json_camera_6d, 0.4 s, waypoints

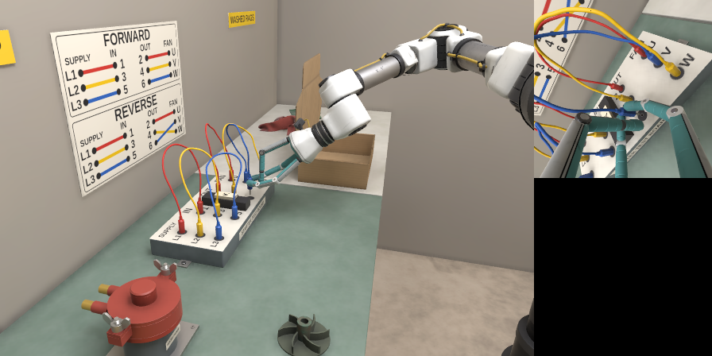R -42 4 1051, -80 49 35, 58 79 21, 20, tips 0 28 181, 11 2 199, -10 2 198. Base. Camera 514, 0 -92 -40
{"arm": {"position": [-0.042, 0.004, 1.051], "rotation": [0.171, -0.374, 0.911, 0.580, 0.786, 0.213], "gripper": 0.020, "thumb": [0.000, 0.028, 0.181], "index": [0.011, 0.002, 0.199], "middle": [-0.010, 0.002, 0.198]}, "base": [0.000, 0.000, 0.000]}

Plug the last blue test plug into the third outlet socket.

{"arm": {"position": [-0.042, 0.008, 1.052], "rotation": [0.172, -0.355, 0.919, 0.566, 0.799, 0.203], "gripper": 0.005, "thumb": [0.000, 0.028, 0.181], "index": [-0.004, 0.001, 0.194], "middle": [0.005, 0.001, 0.194]}, "base": [0.000, 0.000, 0.000]}
